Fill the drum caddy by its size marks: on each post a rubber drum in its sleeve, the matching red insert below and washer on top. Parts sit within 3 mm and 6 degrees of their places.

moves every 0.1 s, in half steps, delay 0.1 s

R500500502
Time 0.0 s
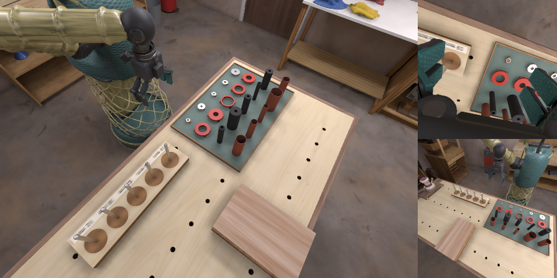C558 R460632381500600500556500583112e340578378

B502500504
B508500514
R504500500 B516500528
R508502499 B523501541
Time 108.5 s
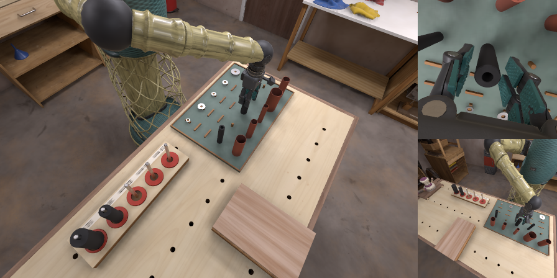C558 R553670410501600500441500419050e448568371

hold
hold
hold
hold
R500494500
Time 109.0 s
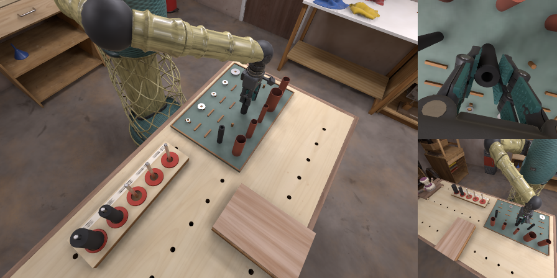C558 R553670410501600500441500419028e448568371

R500486500
R500472500
R500458500
R500454500e490480501
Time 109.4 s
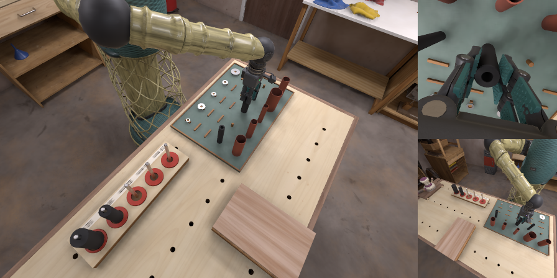C558 R553666410501600500441500419028e447566371

R500466500e492490499
R500482500
hold
hold
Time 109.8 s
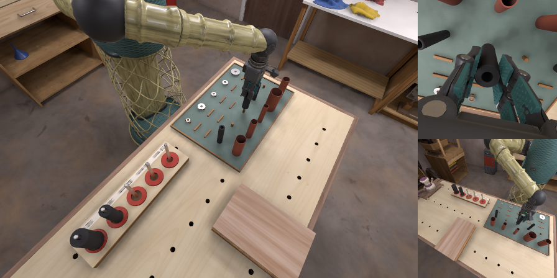C558 R553660410501600500441500419028e446563371

hold
hold
R500486500
R498470498500502500500
R489446491500506500500
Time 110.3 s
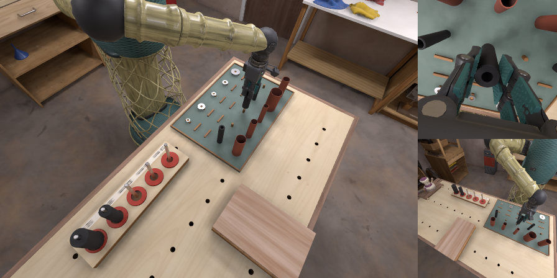C558 R553658410501600500441500420028e445562371

R478428480500508500500e461464490
R460426462500510500500e444466480
R444436448502510502500e429466475
R435450437502510502500e418472471
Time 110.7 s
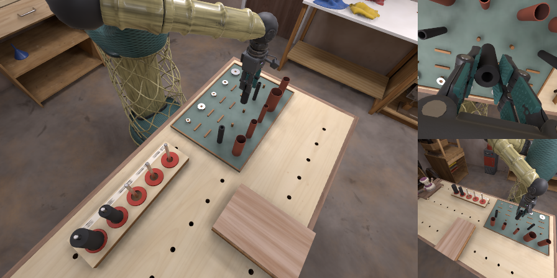C558 R546643403501600499435500424028e437555369

R428466431500512500500e416482469
R424478430500510500500e412488469
R422484428500508502500e412494471
R422486426500510502500e413496473
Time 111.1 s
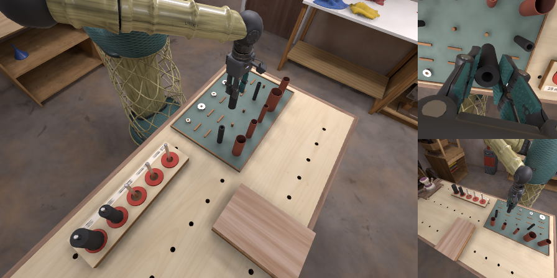C558 R530636388502600500430501429028e418550362

R422488426500510502500e413498477
R422488426500508502500e414498481
R424488428500508500500e414504483
R424488428498510500500e414506485
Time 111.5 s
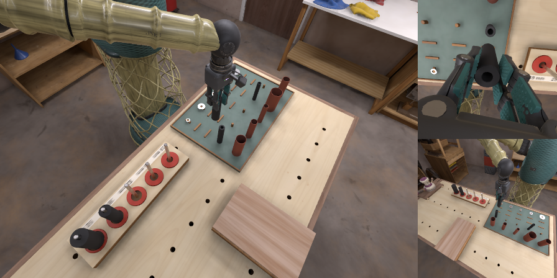C558 R513633371501600500425501434028e398550357

R424488428498510502500e418506489
R424486430500508502500e421506492
R424488428500508500500e419506497
R424488428500508500500e421510498
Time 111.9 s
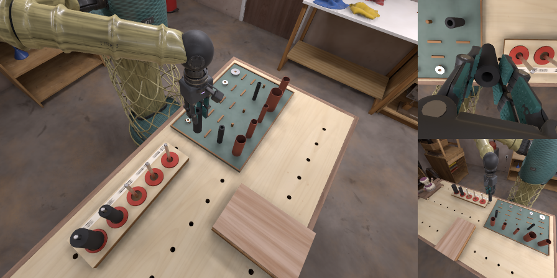C558 R495631355501600500420501439028e379551354

R424486428500510502500e426512500
R424488428500510502500e428512502
R424488428498508502500e430514503
R424486428498508500500e432514505
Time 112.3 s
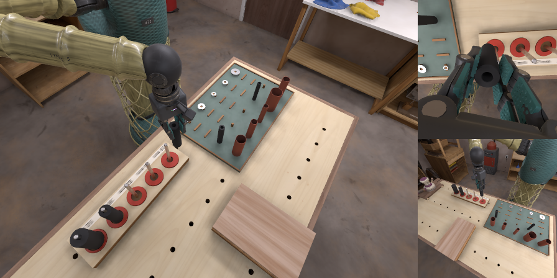C558 R478628339501600500416501445028e361554354

R424486428500510500500e436514507
R424488428500510500500e442516506
R424488428498508502500e445516508
R424486428498508502500
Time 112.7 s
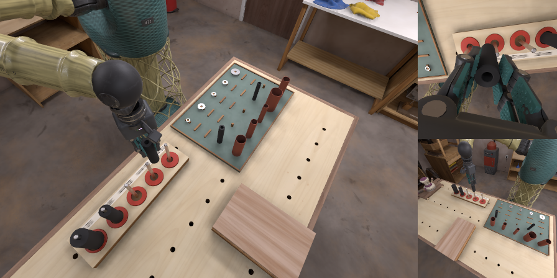C558 R461626322502600500413502451028e347558355

R426488429500510500500
R433504439500510500500
R446522449498508502500e470520503
R469528469498506502500e484522498
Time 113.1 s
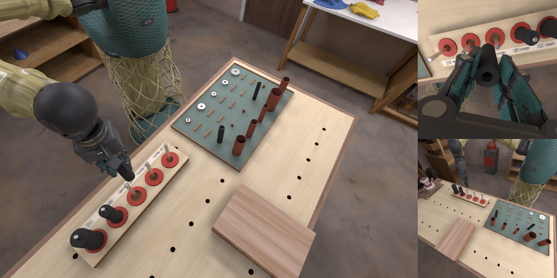C558 R445626307502600501410502457028e336561357

R489526489500504500500
R498514500
hold
hold
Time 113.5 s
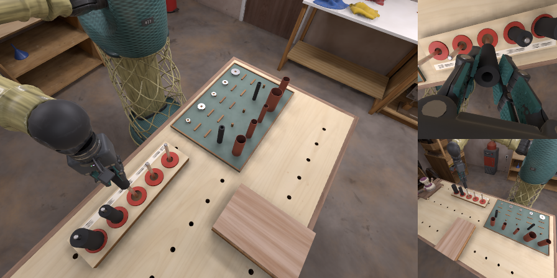C558 R442630304501600500408501460028e333564357

R502498502
R504500502
hold
R502498504
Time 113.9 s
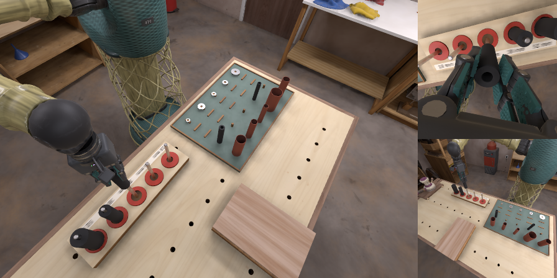C558 R442630304501600500408501460028e333564357

R505498506
hold
R502498502
hold
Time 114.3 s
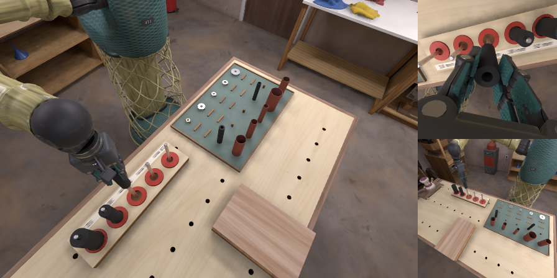C558 R443630305501600500408501460028e334564357

hold
R500504502498500500500
R500510502
R500514502
R500518502
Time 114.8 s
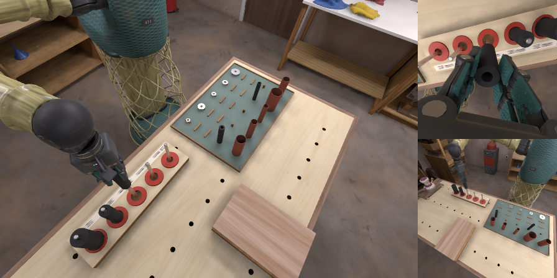C558 R443632305501600499409501460028e334564357

R500528502
R500542502
R500560502
R502576502e503528492
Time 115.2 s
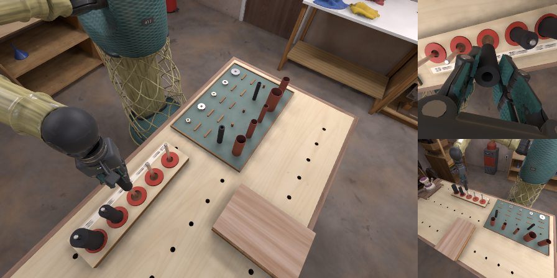C558 R442638305501600500408501460028e334566356

R502584502e505532489
R500586502e509530489
R500572502e509524491
R500556502e505520493
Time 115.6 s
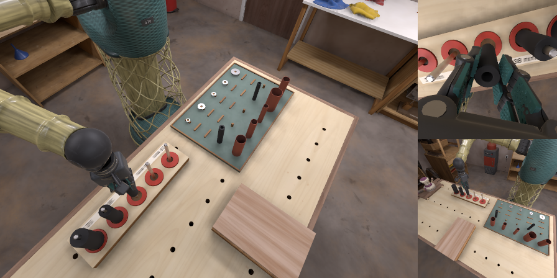C558 R442656305501600500408501460028e335572354

R500534502e504512496
R500520504e502508498
R502510502
hold
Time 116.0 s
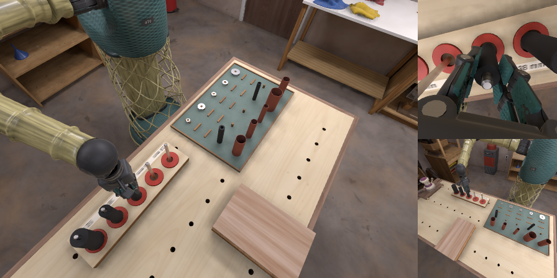C558 R442666305501600499409501460028e336575353

R500500502
hold
R500500502500500500510
hold
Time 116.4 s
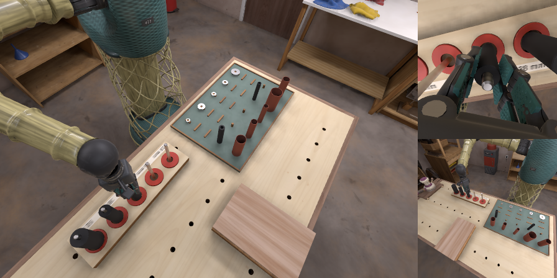C558 R442666305501600499409501460028e336575353

hold
hold
R502496500
R502486500
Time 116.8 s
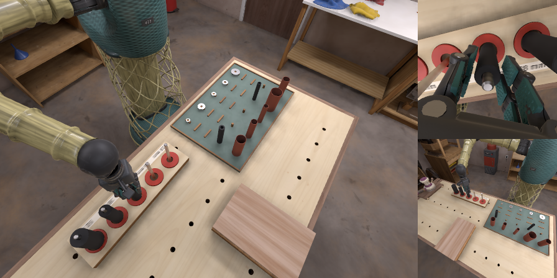C558 R442666305501600500409501460039e336575353

R502470502
R500444502
R505424506e495480507
R529430523500494500500
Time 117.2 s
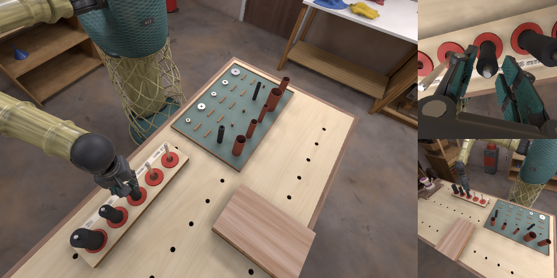C558 R442657305502600499408501460039e335573354

R553452543500488502504
R574476556500486502500
R581496564500486502500e557484488
R584504567500486500500e563490487
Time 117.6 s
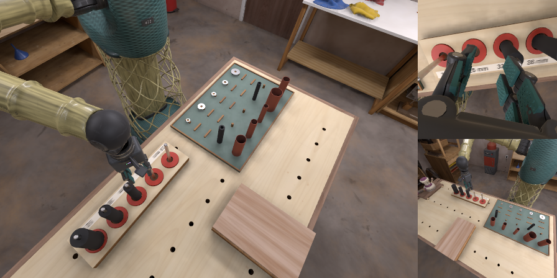C558 R455648315501600499412500452043e341567354

R584504567500486500500e567488489
R586502567500484500500e569486491
R588502567500484500500e574488492
R588504567502486500500e576490494
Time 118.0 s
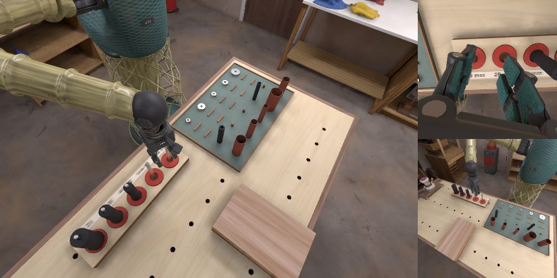C558 R474649329500600499418500442043e356564351

R586506567502486500500e578490496
R586504567500486498500e578492498
R586504567500486498500e581494501
R584504567500486500500e583494505
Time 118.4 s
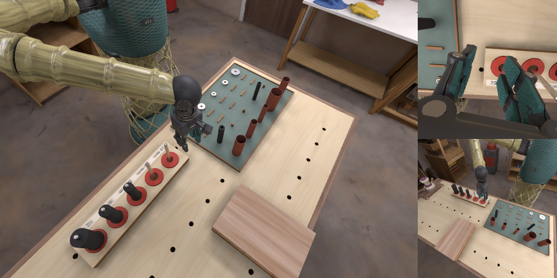C558 R493651344500600499425500434043e374562350

R586502567500486500500e585496507
R583502566500486498500e583498509
R581508566500486500500e584502511
R573520559500484500500
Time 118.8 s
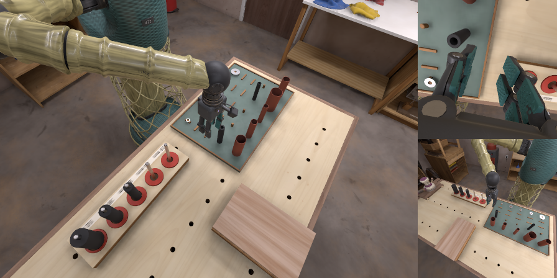C558 R511652359500600499433499426043e394561352

R559532546502486498500
R535536526502490498500
R513530511500494498500
R500516502
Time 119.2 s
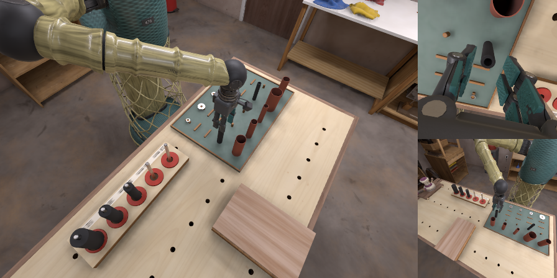C558 R522658368500600500440500420043e408563354

hold
R500498500500500500500
hold
R500502500
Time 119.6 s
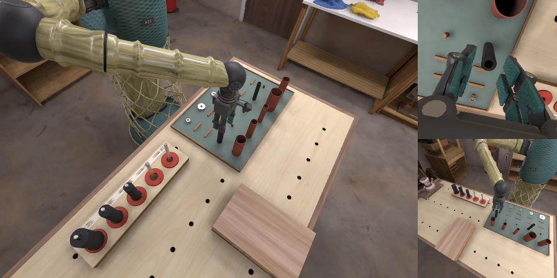C558 R522659368500600500441500420043e409564354

R498510500e500512496
R496520498
R498536498
R500544500
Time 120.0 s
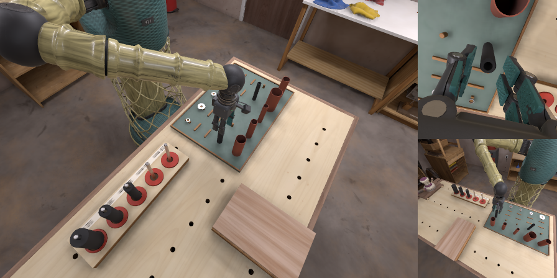C558 R522663367500600500441500420043e409566353

R500536502
R500522502
R500510502
R500502500
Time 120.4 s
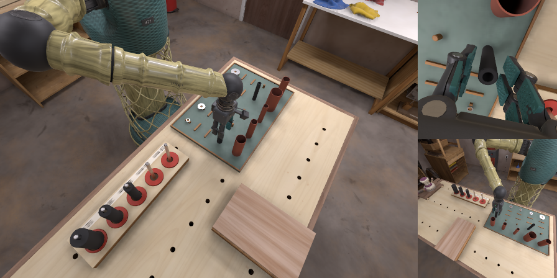C558 R522670367500600500441500420043e411569353

R500500502
R500500502500500500469e498506498
hold
hold
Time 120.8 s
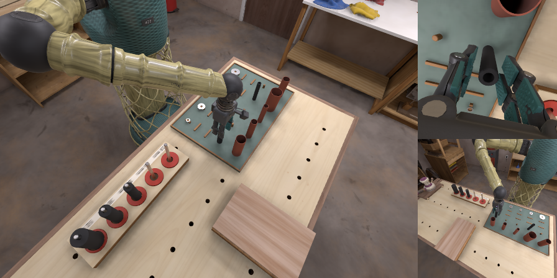C558 R522670368500600500441500420031e410569353

hold
hold
hold
R500494500
R502484500
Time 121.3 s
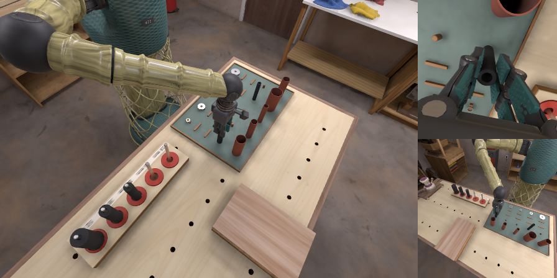C558 R522670368500600500441500420021e410570353

R502472502
R500458502
R500456500e492482503
R500466500e494492501
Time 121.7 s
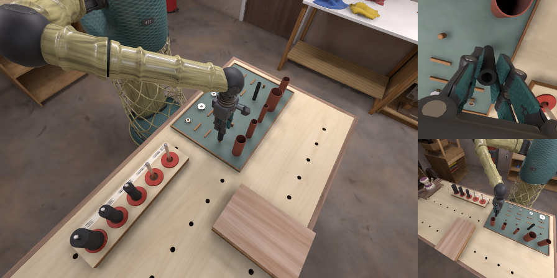C558 R522663368500600500441500420021e409566353

R500482500
R500492500
hold
hold
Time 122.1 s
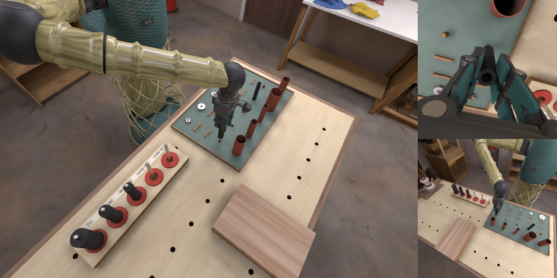C558 R522659367500600500441500420021e408565354

hold
hold
hold
R498500500
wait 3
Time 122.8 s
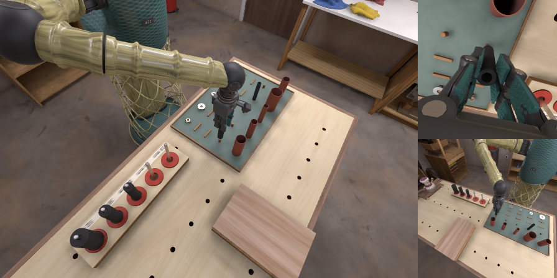C558 R522659367500600500441500420021e408565353

R500488500
R498472498500502500500
R489448493500504500500
R478430486500506502500e466470502
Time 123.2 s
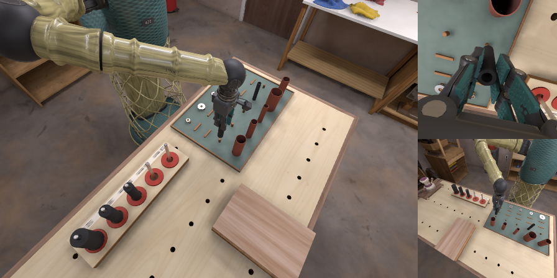C558 R521655367500600500440500420021e407563354

R459424474500508502500
R442432462500510500500
R428444451502510500500e417480495
R422458448502508500500e413492493
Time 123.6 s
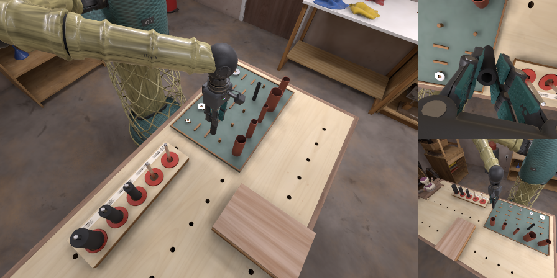C558 R511640360501600500435500424021e396556354

R420472444500508500500e413500493
R418478444500508502500e415500497
R414482445500508502500e415504499
R413482443500508500500e414508501
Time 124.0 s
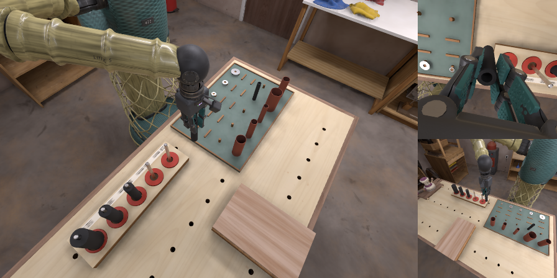C558 R492634348501600501430501429021e376555352

R413484443500508500500e416510503
R413484443500508502500e420510507
R415482443500506502500e422512508
R418482444500506502500
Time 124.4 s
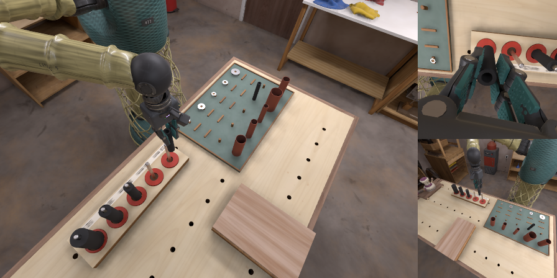C558 R473630335501600501426502433021e357557353

R422486450500508500500
R433494457500508500500
R459508472
R483516488500502502500
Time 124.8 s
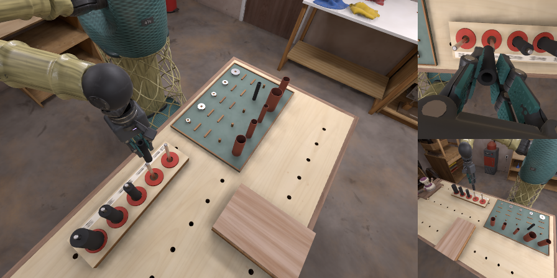C558 R457628324502600501422502437021e342560356

R498512496e496510498
Re498508498
R500498502
hold
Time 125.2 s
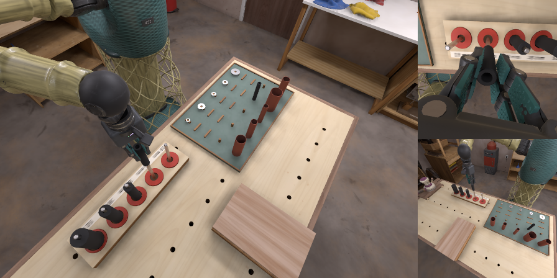C558 R456630323501600501422502437021e340562356

hold
hold
R504498504
hold
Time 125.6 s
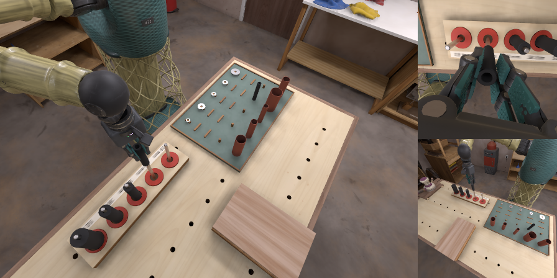C558 R456630323501600501422502437021e340562356

hold
hold
R500506502498500500500
R500512504
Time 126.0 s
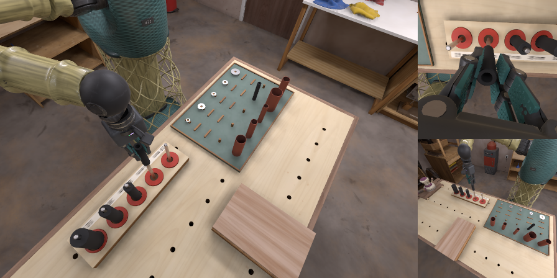C558 R456630323501600501422502437021e340562355

R500514504
R500516502
R500526500
R500540500
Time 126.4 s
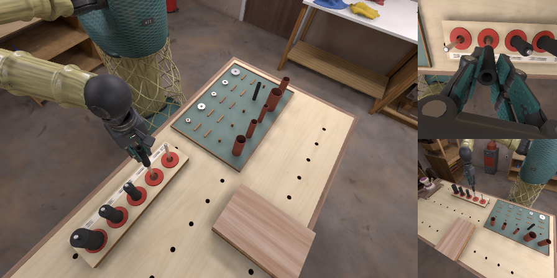C558 R456634323501600501422501437021e340563355

R502560502e501524492
R502576502e503530490
R500584502e507532489
R500584502
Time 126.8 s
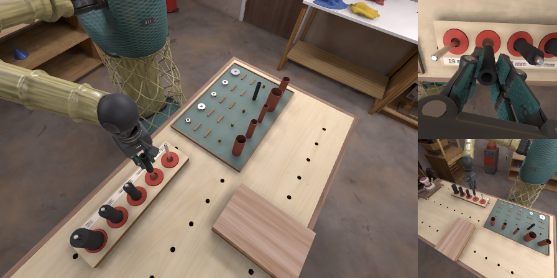C558 R456649323501600501422501437021e341567353

R500572502
R500556502
R500538502
R500522502
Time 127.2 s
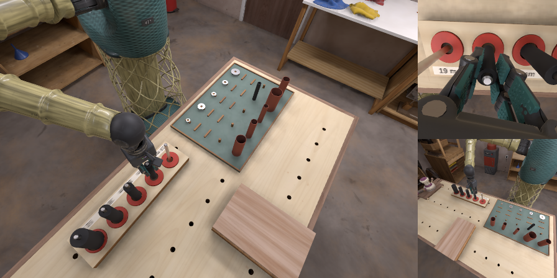C558 R456664323501600501422501437021e343572352

R500508502
R500502502
hold
hold
R500500502500500500511
